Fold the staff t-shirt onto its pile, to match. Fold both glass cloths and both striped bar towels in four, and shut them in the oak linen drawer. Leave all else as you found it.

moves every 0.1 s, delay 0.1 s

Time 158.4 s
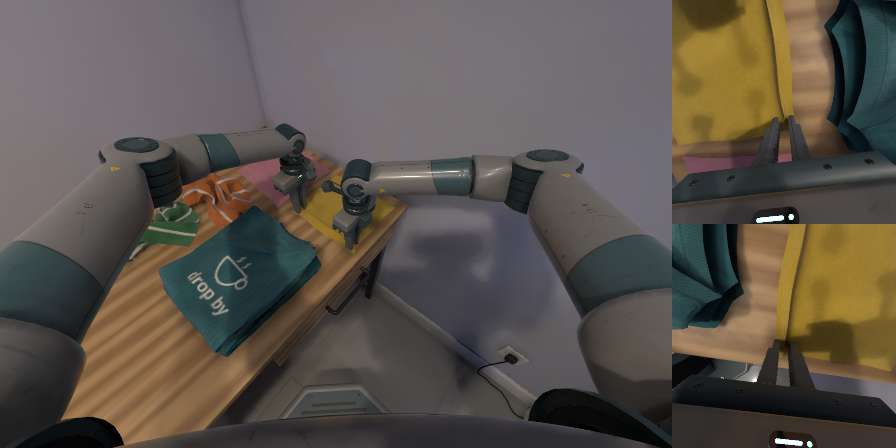C552 R512670363499600500565500576016e591581336 L471670399500600500435500424016e419574337 E497552

hold
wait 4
L500501498500500500503
hold
hold
L499501499500500500497
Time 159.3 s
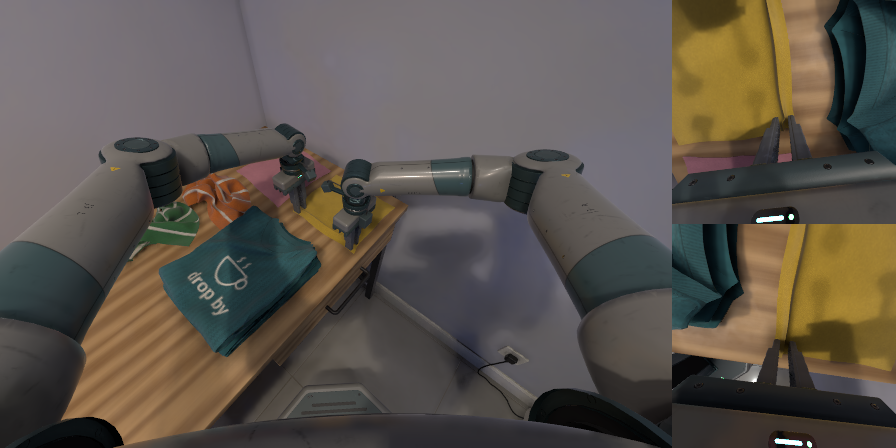C552 R513670363499600500565500576016e591581336 L471670399501600500435500424016e419574337 E497552

R500502499500500500495 L499501499500500500494
hold
R500501499500500500495
hold
hold
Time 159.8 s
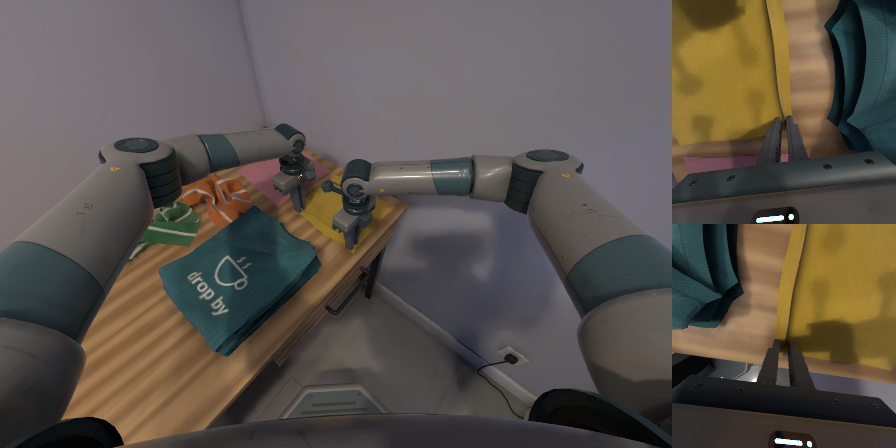C552 R512670363499600500565500576011e591581336 L470670400501600500435500424010e419574337 E497552

R501502499500500500497
hold
hold
R501502499500500499504
hold
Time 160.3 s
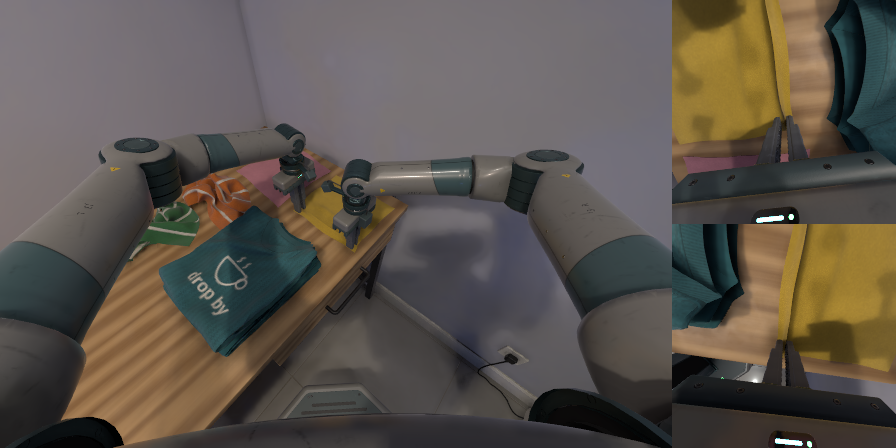C552 R512670363499600500565500576010e591581336 L471670400501600500435500424010e419574337 E497552

hold
hold
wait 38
R501501499500500500497 L500501498500500501497
hold
hold
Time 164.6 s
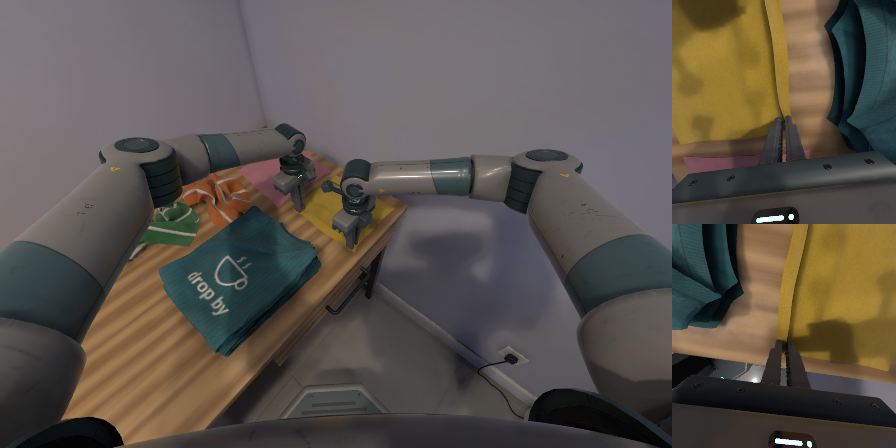C552 R513670363500600500565500576005e591581336 L471670400500600500435500424005e419574337 E497552

hold
R500502499501500500495 L499501498500500500495
hold
hold
hold
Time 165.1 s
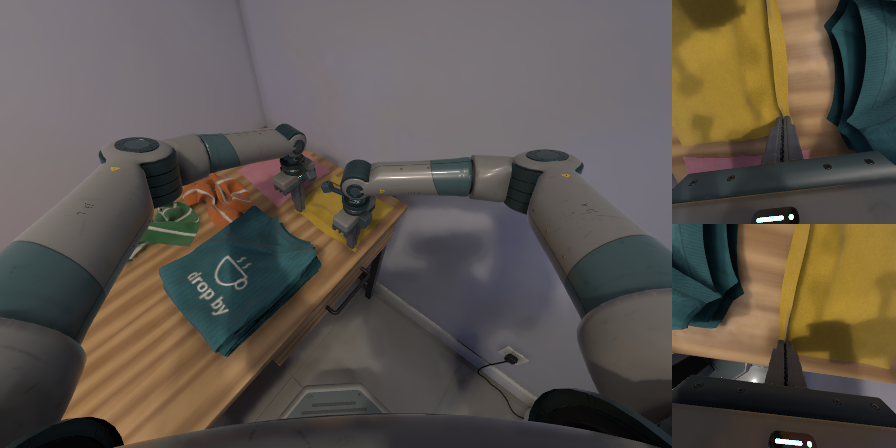C552 R512670363500600501565500576002e591581336 L471670399500600500435500424002e419574337 E497552

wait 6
R501499499 L500499499
R501496499 L500496499
R502490500 L500490500
R502484500 L500484500
R502480499 L500479500
R501479499 L501478500
R501479500e499486504 L500479500
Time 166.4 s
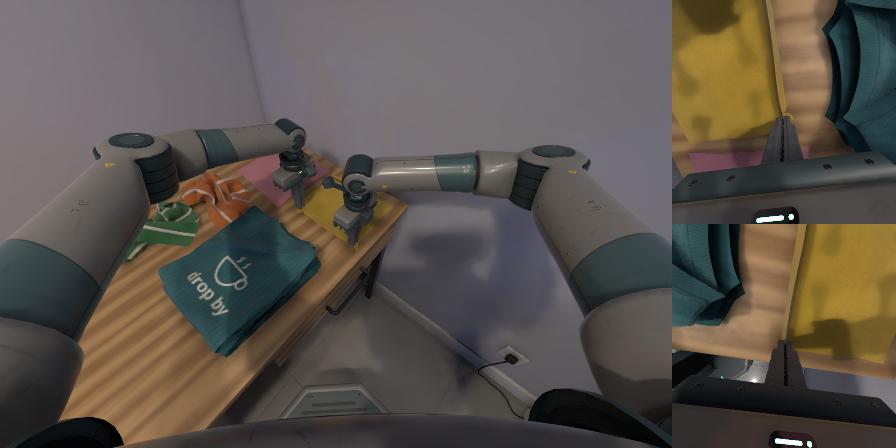C552 R513664363499600501565500576002e593578336 L471664400500600500435500424002e418571337 E497552

R501480500499500500500 L500481500
R501484500 L500485500
R501489499 L500488500e504493502
hold
hold
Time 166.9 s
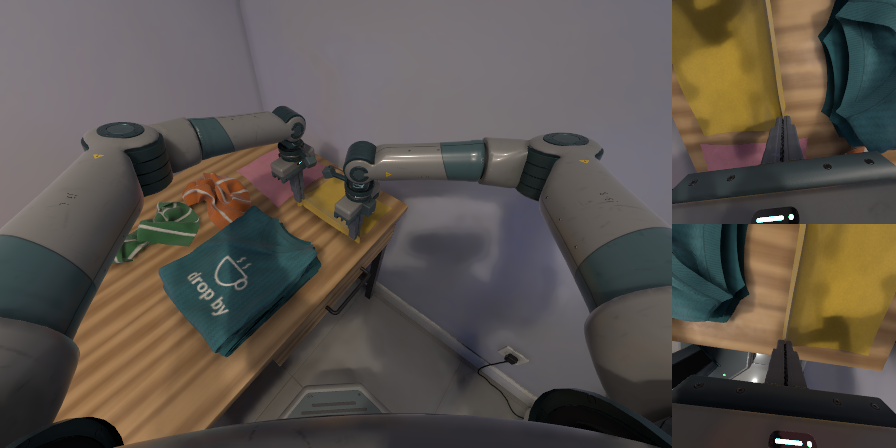C552 R514658363499600500565500576002e593573337 L471658400500600500435500424002e417567337 E497552

R500499499
hold
hold
R501494500 L500493500
R503487501 L502486501
R505476502 L504476503
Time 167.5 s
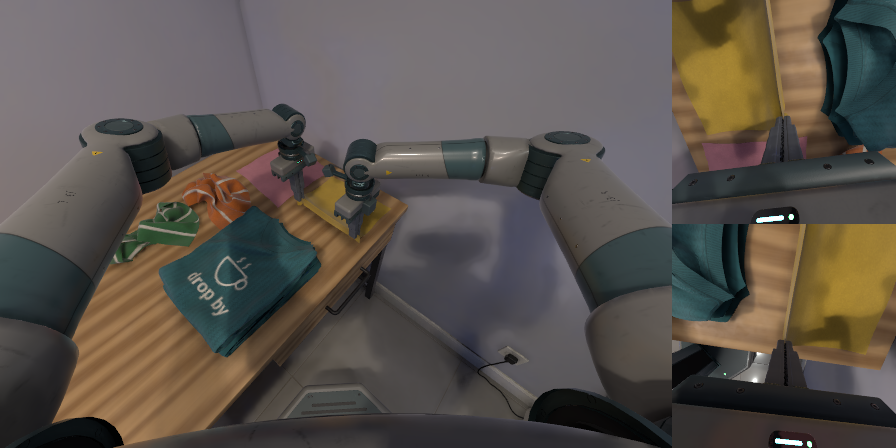C552 R514656363499600500565500576002e594572337 L471656400500600500435500424002e417566337 E497552

R506468503 L505468504
R507461503 L506461504
R506457503 L505457503e507478504
R505455501 L505455502e506475503
R505455500 L503454501e506475503
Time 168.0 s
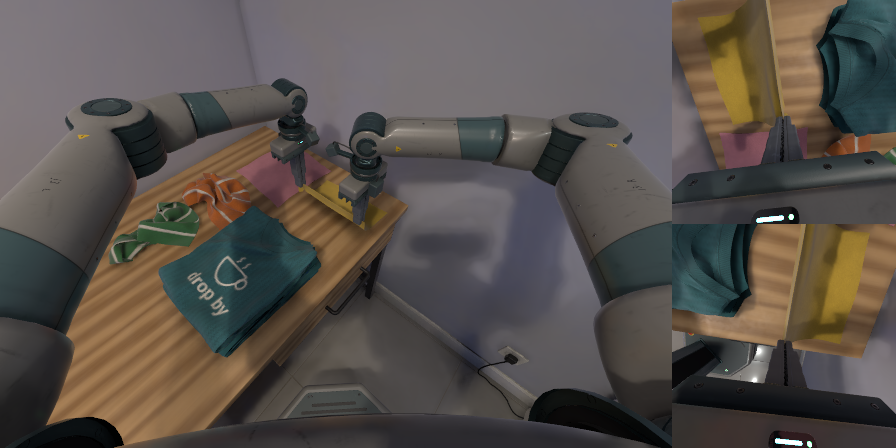C552 R516639365499600501565500576002e597563337 L474639402500600500435500424002e418556339 E497552

R504454499 L503454499e504476502
R503455498 L501454498e503477501
R502456496 L500455496e501477500
R500455495 L499454495
R499455492 L498454494
